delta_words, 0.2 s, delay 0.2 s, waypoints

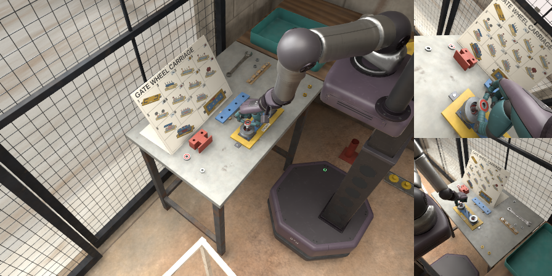R 106 1010 793, 0 100 1, -91 0 42, 13, tips 17 27 106, 18 65 108, 6 45 63, -10 43 56, -22 42 51. Base. Camera 1883, -5 81 59, 100 6 0

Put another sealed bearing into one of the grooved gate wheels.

R up 1 cw 1 open 2t500497501i500502500m500499500r500499500l501499501 B500500500
